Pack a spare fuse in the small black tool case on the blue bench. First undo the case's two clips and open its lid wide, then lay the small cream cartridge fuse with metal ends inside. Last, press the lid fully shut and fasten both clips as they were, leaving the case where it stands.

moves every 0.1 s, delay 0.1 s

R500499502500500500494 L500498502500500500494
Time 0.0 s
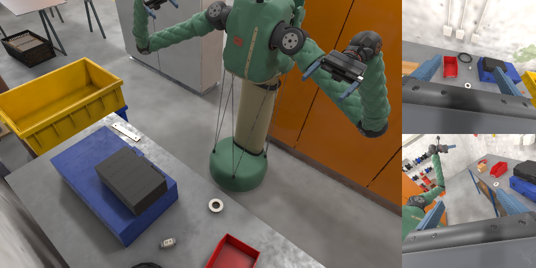C547 R457618556558524423419519445110e401712658 L586613404429529436432493573110e691702462

R498506490501503500500 L488506502501500499500
R494518471504508501490 L470520502502499497488
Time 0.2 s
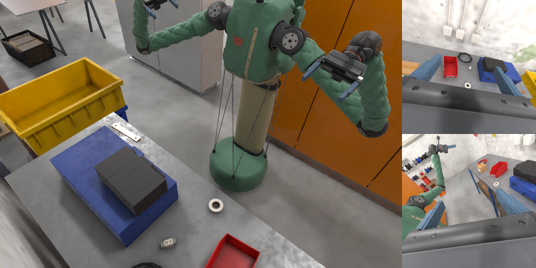C547 R457619554557525422418519446104e401712658 L585614404429529436432493573104e691701461

R491527457506512502500 L456530501503499496500
R490529453506514502494e496494490 L452532500503499495494
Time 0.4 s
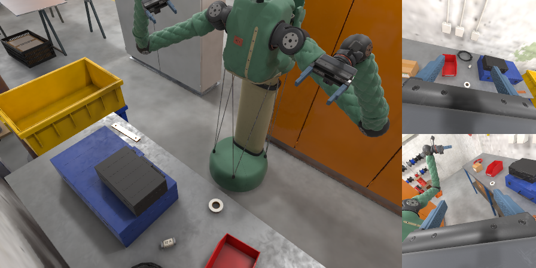C547 R456623548553528420415520451099e401711658 L579619404430532436431493572098e692700461

R490530453506514502500e497497484 L452533501503500495500e487489487
R491529454506514502495e497498479 L453533502503500495494e478496484
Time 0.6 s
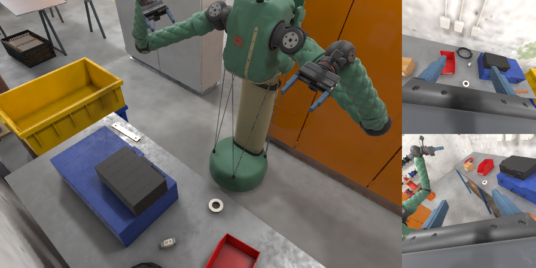C547 R454629537544532416411521461093e400710657 L568626403432536436430494571092e691697459

R491529455506514502500 L453532502503499496500e469504482
R491529454506514502494 L452532502504499496494e460510480
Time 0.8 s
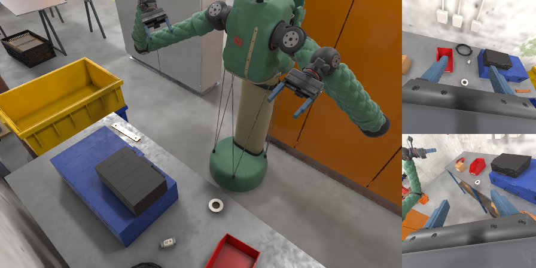C547 R452635528536536414407521470088e399709653 L559633403433540437430495571086e688696457

R490529455506514502500 L453532502504500496500e454516481
R491528454506514502494 L452532502503500495494e449519482
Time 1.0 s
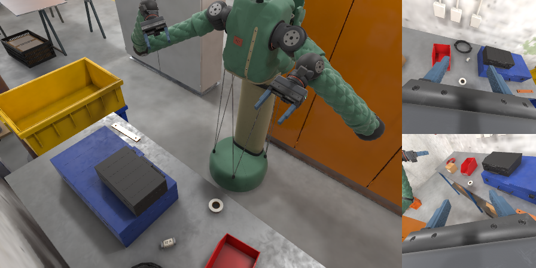C547 R450641518527541413404521480082e399709647 L549640402435543438429494570080e681697453

R491528455506514502500 L453532501503499495500e449520485
R491528455506514502495 L453531502503499496494
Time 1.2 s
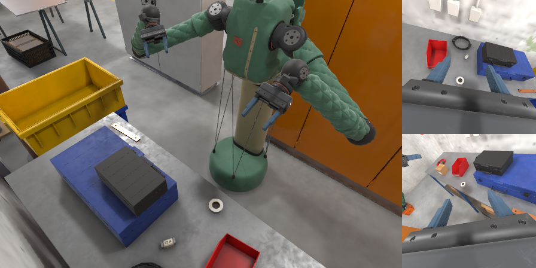C547 R448648508518545413403521490076e399709640 L539647402437547439429496570074e672701449

R491529455506514502500 L453531502503499496500
R492529455506514501494 L453532502503499495494
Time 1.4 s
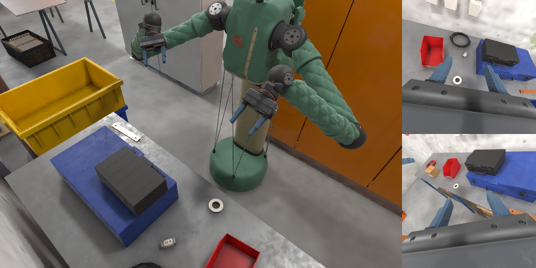C547 R446654498510549413402520500071e399709633 L529654402439551439428496569068e663704447

R492528455506514502500 L453532502503499495500
R491528455507514502495 L452532502504499496494
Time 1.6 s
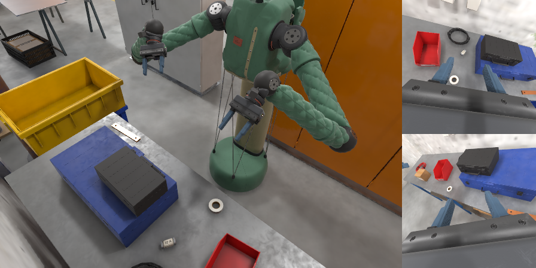C547 R444661486499553416403518513065e402710620 L517663401442555440427497568062e649709444

R491529455507514502500 L452532502504500496500
R491529455506514502494 L452532502503500495494
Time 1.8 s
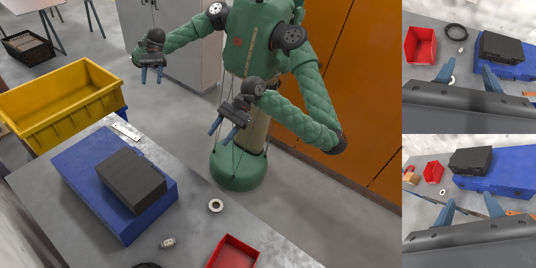C547 R443666479492557418404516521060e403711616 L510668401443558442427497568056e644710443

R492528456506514502500 L455531501503499495500
R492527456506514502495 L454531502503499496494
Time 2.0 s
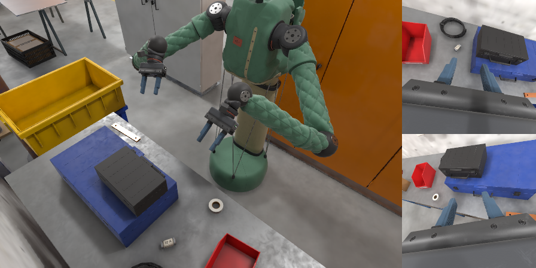C547 R441672469484560422406514530054e405711607 L500675400445561443427498568050e635713443

R492527457506514502500 L454531501503499496500
R492529456506514502494 L452532502503499496495
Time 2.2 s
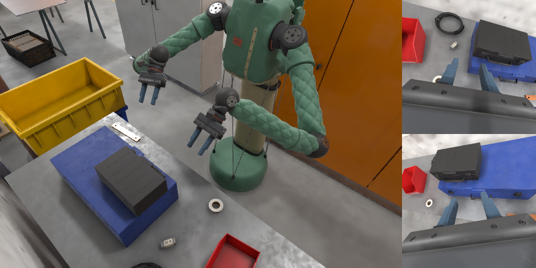C547 R439680457474564428410511542049e410711594 L488684400448565444426499567044e622716443

R492528456506514502500 L456529502503499496500
R492528456506514502496e520493454 L461526502503499496500
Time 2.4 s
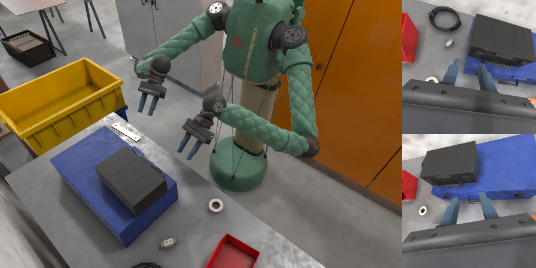C547 R438684450468566432413508549043e412711590 L481689400450567445426499567039e617717443

R493525459506513502500e511478461 L471519501502499497500
R494520466505511502500e506471467 L481511502501500498500
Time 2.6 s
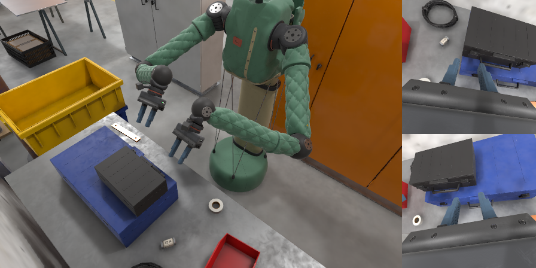C547 R436692438460569440419504559039e416707578 L472695399453570447425500566039e607718444

R495514476504509501500e505476474 L491504503
R498509485502505501500e505484481 L497500503
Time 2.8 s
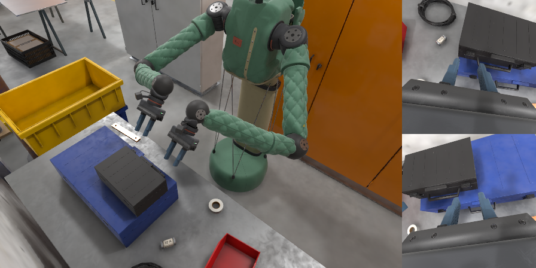C547 R435695434456570444423501563039e416703575 L469697399453571447425500566039e605718445

R499504492501503501500e504491488
hold
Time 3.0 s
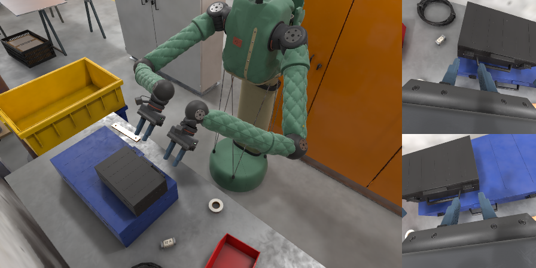C547 R435697430453570447425500566039e417699571 L469697400453571447425500566039e604718445

hold
R499498502
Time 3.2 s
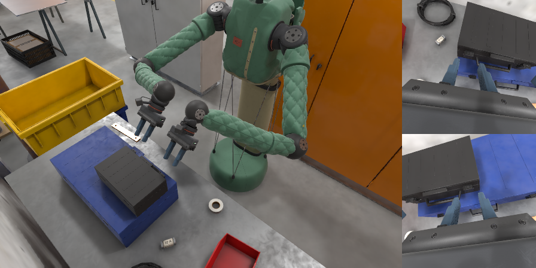C547 R435697430453571447425500566039e417699571 L469697400453571447425500566039e604718445

hold
hold
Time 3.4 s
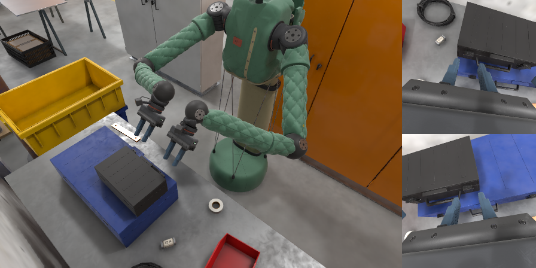C547 R435697430453571447425500566039e417699571 L469697400453571447425500566039e604718445

L500497502
R501497503 L500496503
L500496503
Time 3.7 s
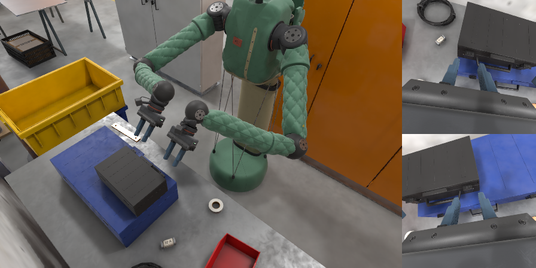C547 R435697430453571447425500566039e417699571 L469697399453571447425500566039e605718445

R500497502
hold
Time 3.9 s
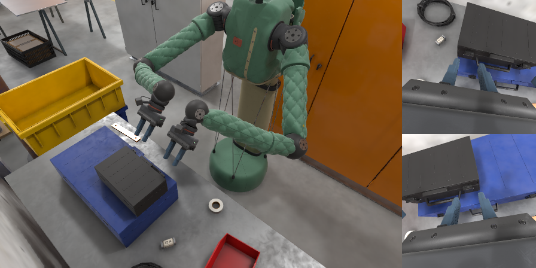C547 R435697430453571447425500566039e417699571 L469696400453571447425500566039e604718445

R500498502
R500499501 L500499501
R496507496 L495507496
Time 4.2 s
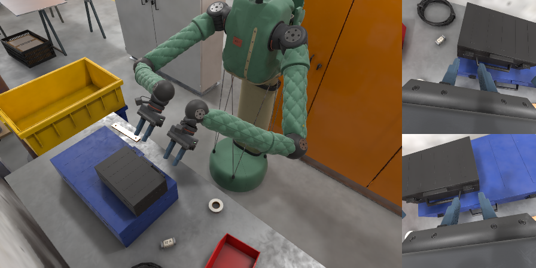C547 R435697430453571447425500566039e417699571 L469696400453571447425500566039e604718445

R491517489 L490517490
R488524484e507504492 L486523486
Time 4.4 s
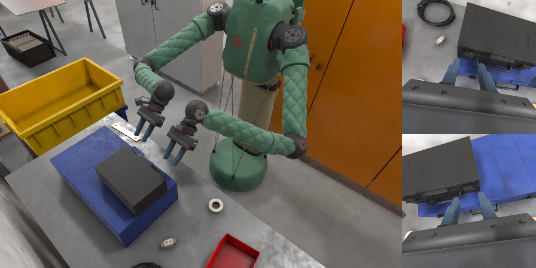C547 R434698430453571447425500566039e417699571 L469697399453571447425500566039e604718445

R488523483e502492493 L486523486
R490518487e501490493 L489518489
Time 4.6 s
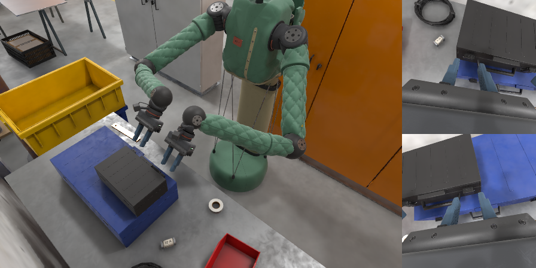C547 R431704425453571447425500566039e418699569 L465704395453571447425500566039e602720446

R492511493e503496493 L492512493
R497505498 L496504497
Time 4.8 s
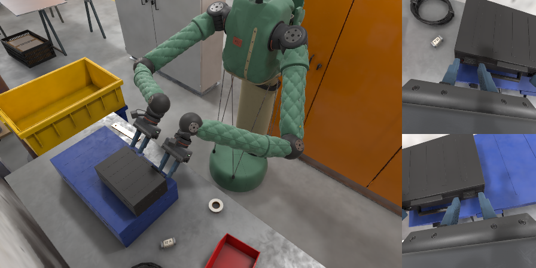C547 R429707422453571447425500566039e418697569 L463708393453571447425500566039e601721446

R499500501
hold
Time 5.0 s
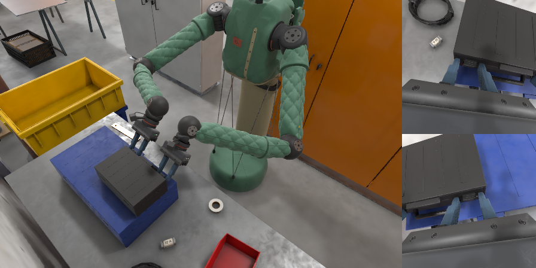C547 R429709421453571447425500566039e418697569 L462709391453571447425500566039e601721447

R500498502500500499481 L500498502500500500481
hold
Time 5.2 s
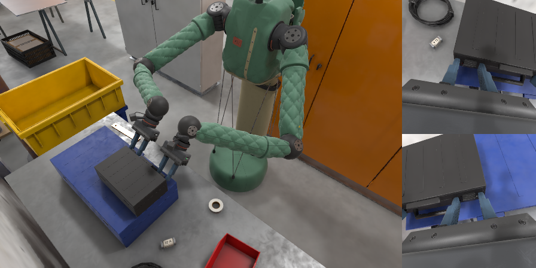C547 R429709422453571447425500566039e418697569 L462709391453571447425500566039e601721447

hold
hold
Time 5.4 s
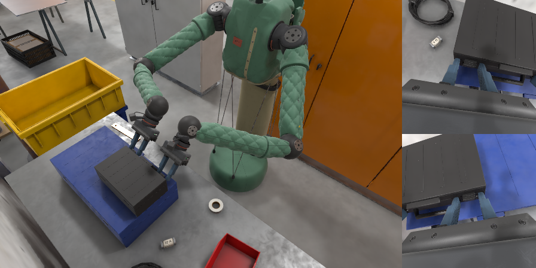C547 R429709421453571447425500566025e418697569 L462709391453571447425500566026e601721447

hold
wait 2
L500499502499500501500
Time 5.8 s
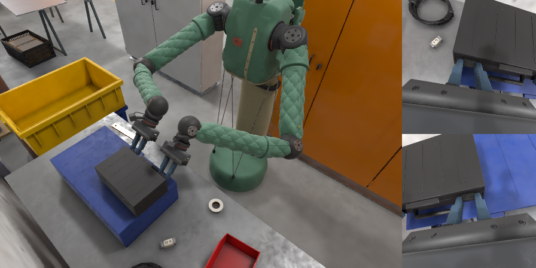C547 R429709421453571447425500566026e418697569 L462709391453571447425500566026e601721446

L501501503
L502502504498500502500
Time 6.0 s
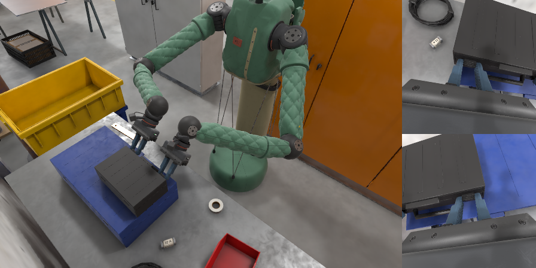C547 R429709421453571447425500566026e418697569 L462709391453570446425500566026e601721447

L503503505497500503500
L503505506496500504500
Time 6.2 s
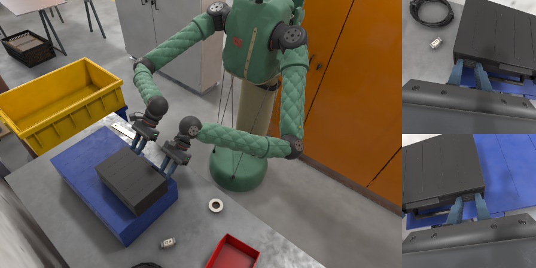C547 R429709422454571447425500566026e418697569 L463709392451567444425500566026e603723447

L504506506495500504504
L504508506495501505500
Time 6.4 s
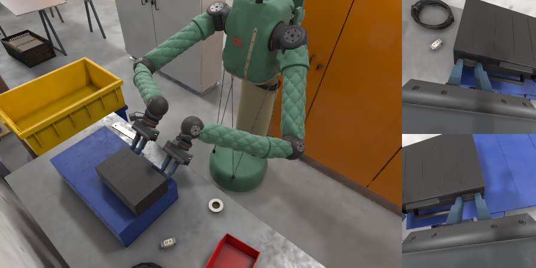C547 R429709422454571447425500566026e418697569 L463710393449563441425500566026e606725448

L503510505494501505500
L502511504494500506500
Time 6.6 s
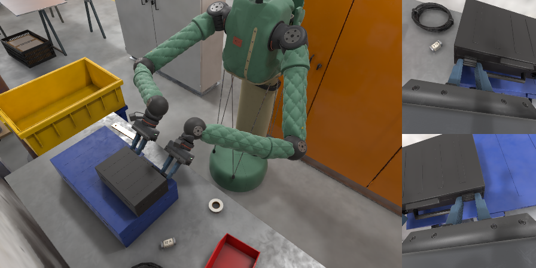C547 R429709422454571447425500566026e418697569 L464711393447559439425500566026e607726449

L500511503494500506500
L498510502495501505500e510497498
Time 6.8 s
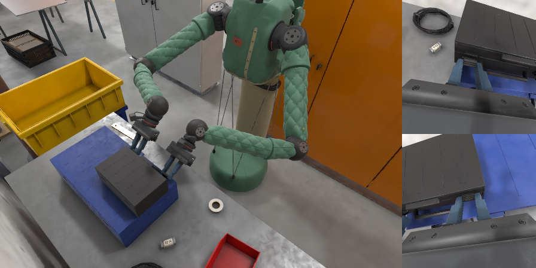C547 R429709422454571447425500566026e418697569 L465712394444553436425500566026e610729450

L498511501496501504500e515479486
L499508500497501502500e511478486
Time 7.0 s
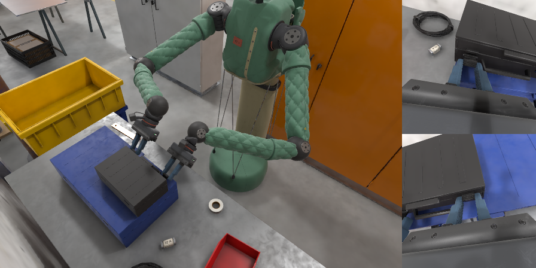C547 R428709421453571447425500567026e418697569 L464714394442548434425500566026e613730451

L500505501499500500510e501491494
L500501502501500500509
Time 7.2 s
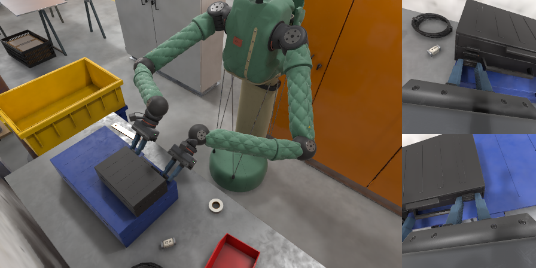C547 R428709421453571447426500567026e418697569 L464716394441546434425501567026e617725448

L500500502501500500500
hold
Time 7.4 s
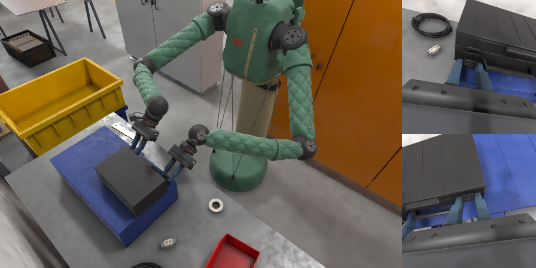C547 R428709421453571447425500567026e418697569 L464716394441547434425500567035e617724447

L501497503
R501500502499500501500 L506494508
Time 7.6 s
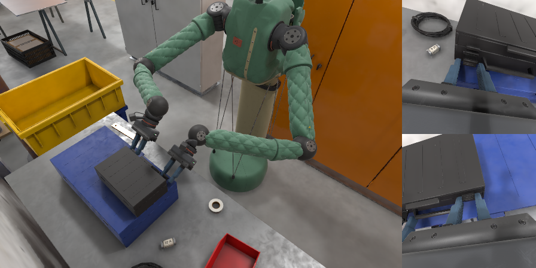C547 R428709421453571447425500567026e418697569 L464716394441547434425500566035e617724447

R501501503497500502500 L510489513500500500508
R502502504496499504500e500502502 L506483513502500498500
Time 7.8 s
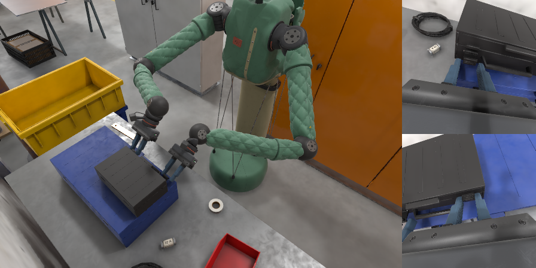C547 R429709421452569446426500567026e418698569 L466715396441547434425500566035e619724447

R503503505495499505500e497497503 L497478510504500496515
R503505506494500506500e494493505 L490475508505500495500
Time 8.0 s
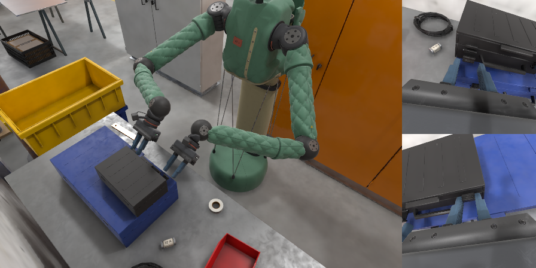C547 R429709422450566444425500567026e417698570 L467712398442549435425500567049e619723447

R502506506492500507500e493492506 L489476508505500495509
R502508505491500508500e493489505 L489477508505500495500
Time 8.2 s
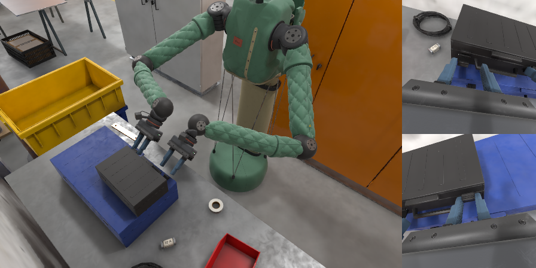C547 R430710423447561441426500567026e415696572 L465707399444553437425500566059e615720445

R502508504490500509500e492481503 L489477508504500496510
R503508502491499508500e490463499 L488482509504500497500
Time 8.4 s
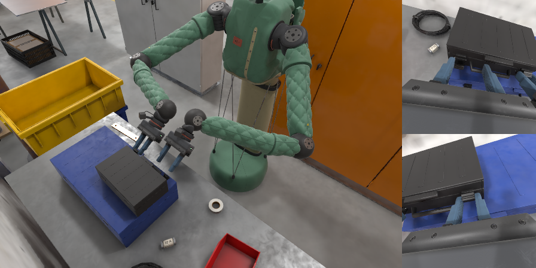C547 R431711423443552437426500567026e413693574 L462703400445557439425500566068e611717444

R502508501493499507500e490441493 L488487509503500497500
R501507501494499505500e495426485 L487491509502500497510
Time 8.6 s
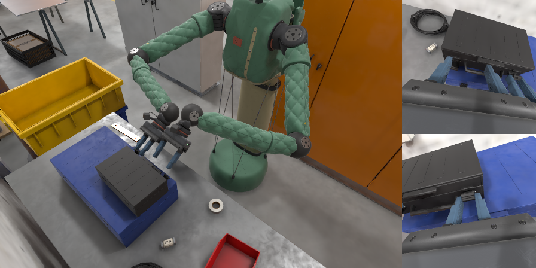C547 R431712424440544433425500567026e410687575 L460699402446560440425500566069e607715443

R500507501494500505500e502420481 L486493511502500498500
R500506501495500505500e513421473 L485494511502500499500
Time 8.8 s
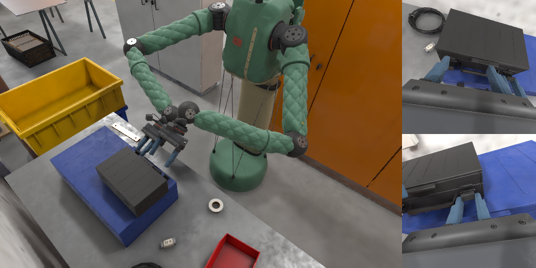C547 R432714423439538431425500566026e409672573 L457698403448562441425500567079e603713442

R498504502496500504500e519432472 L484497512501500499509
R497502502498500502500e516456480 L481498514501500499500
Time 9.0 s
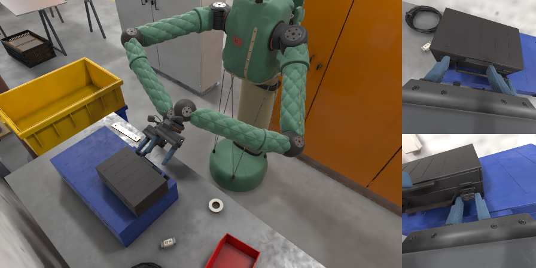C547 R432715423437532429425500566026e410655569 L454698405448563442425500566088e599713443

L481499514501500499500
R497500503 L487497510
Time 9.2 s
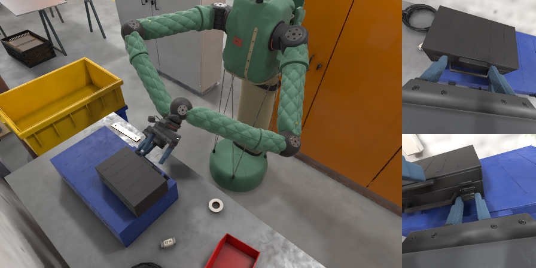C547 R431716423437530429425500566026e413644565 L450698407449564443425500566088e595713443

R498499503 L494498506500500499500
hold
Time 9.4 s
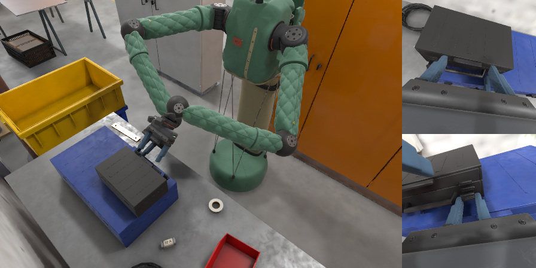C547 R431716424437531429425500566026e414643565 L448698409449564443425500566088e591712444

L501498502
L502498501
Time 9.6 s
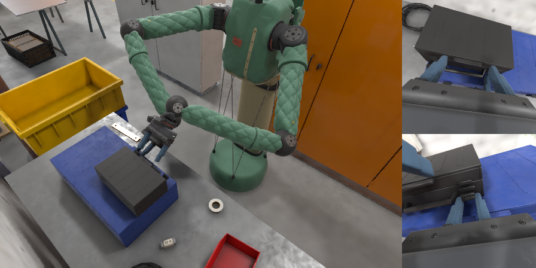C547 R430716424437531429425500566026e414643565 L447698409449564443425500567088e591712444

hold
hold
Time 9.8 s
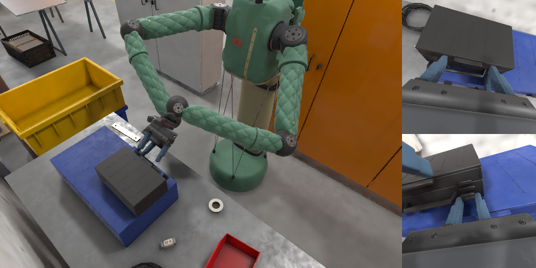C547 R430716424437531429425500566026e414643565 L448698409449564443425500567088e591712443

L501498502
hold
hold
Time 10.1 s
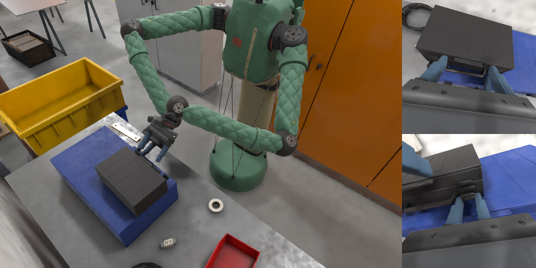C547 R431716424437531429425500567026e414643565 L448698409449564443425500566088e592712443

hold
L498503499
L496507497
